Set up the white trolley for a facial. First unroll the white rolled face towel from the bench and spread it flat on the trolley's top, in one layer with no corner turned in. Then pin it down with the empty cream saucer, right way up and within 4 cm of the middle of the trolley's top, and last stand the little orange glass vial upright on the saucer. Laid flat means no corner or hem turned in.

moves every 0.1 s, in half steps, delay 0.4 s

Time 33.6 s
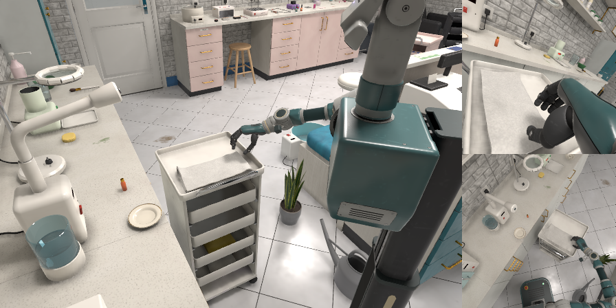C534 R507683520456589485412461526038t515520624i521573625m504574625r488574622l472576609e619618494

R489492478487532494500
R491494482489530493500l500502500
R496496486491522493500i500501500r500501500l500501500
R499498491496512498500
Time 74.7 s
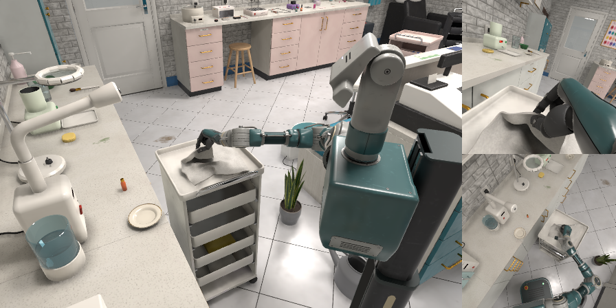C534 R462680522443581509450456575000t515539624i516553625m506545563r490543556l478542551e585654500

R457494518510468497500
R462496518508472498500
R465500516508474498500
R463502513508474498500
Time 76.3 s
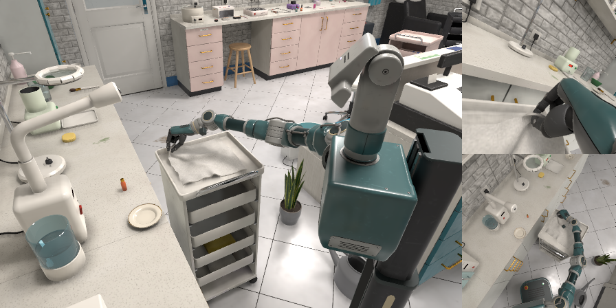C534 R432691531455588485411456507000t515540624i516553625m506545563r490543556l478542551e542649494

R502498496500498500500
R504496495
hold
hold
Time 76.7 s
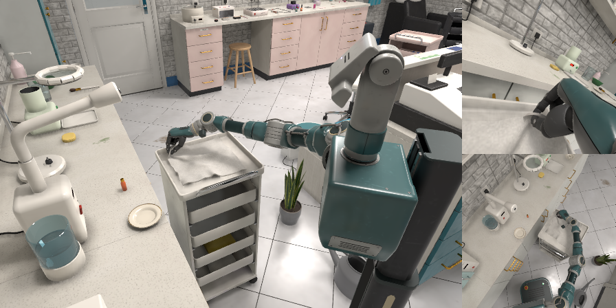C534 R431692531455588485411456507000t515540624i516553625m506545563r490543556l478542551e542650494

hold
hold
hold
hold
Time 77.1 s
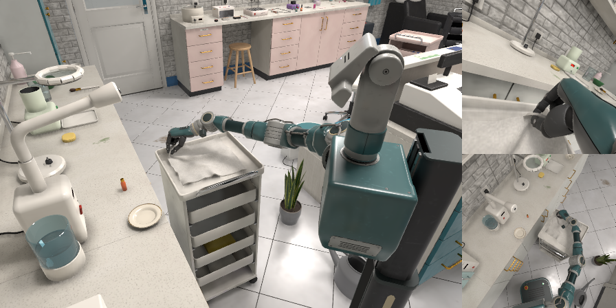C534 R432691531456588485410456506000t515540624i516553625m506545563r490543556l478542551e542649494

R498494497t501509497i501492497m500500501r500500501
R493492497t501504499i501497499m500498503r500500503l500500502
R486492499t500494500i499507500m500499506r500498507l501497505
R483494503t500496501i499505501m500499506r500497508l501497508
R480492505t501490501i499510500m500500505l501498506
R480492505501502502500t500495500i499505500m500500502r500499504
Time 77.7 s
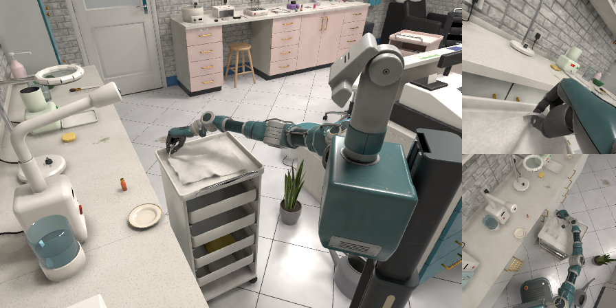C534 R431691531456588485410456506000t515540624i516553625m506545563r490543556l478542551e542649494

R482490509t500492500i499508500m500500502l500500501
R486486504t500495500m500500502l500500501e421434461
R493472497m500500502e471468490
R502462492m500500502e528510520
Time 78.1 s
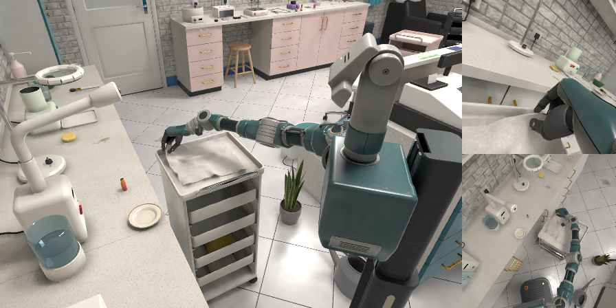C534 R427690532455588484410456506005t515533625i516561626m506544570r490540564l479539559e535646491

R515454494501502497500m500500502e563530539
R517446485497506499500e567522542
R521450481495512499500t500501500i500498500
R529468471489522497500
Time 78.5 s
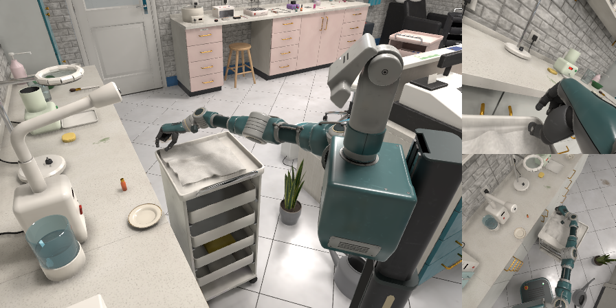C534 R423686533455588485411455506013t515527625i515567626m506544572r490540566l478539560e526639488

R539488463486530497500t500502500
R542500457485532498500t500502500i500498500
R542500457485530498500t500502500i500498500
R539500456485530498500t500503499i500495499e558494519
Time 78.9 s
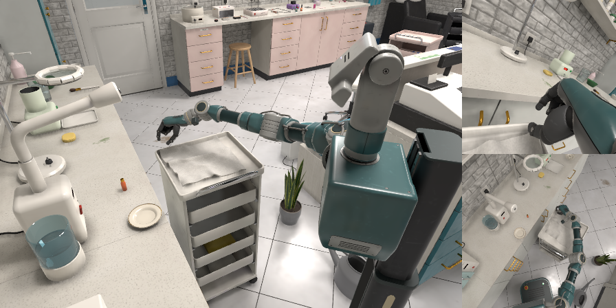C534 R427677531455588486411457516013t515527625i515566626m507544574r490540566l478539560e543643497

R538500459484532496500t500501500i500498500e545512508
R538502459482534497500t500502499i500497499
R539500460482534497500t500505499i501494498m500500499r500500499l501500499
R540504458481534495500t500499500i500499500m500500501r500500501l501500500
